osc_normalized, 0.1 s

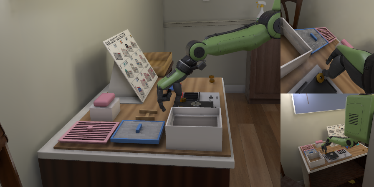R 602 -152 836, 0 0 -100, 100 0 0, 10, tips 16 30 124, 16 67 125, 6 43 73, -10 41 65. Base. Camera 783 938 1238, -7 -95 -30, -99 9 -6

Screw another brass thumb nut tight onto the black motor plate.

[-0.054, -0.002, 0.002, 0.000, 0.000, 0.000, 0.72, 0.000, 0.000, 0.000, 0.000, 0.000, 0.000, 0.000, 0.000, 0.000, 0.000, 0.000, 0.000, 0.000, 0.000, 0.000]
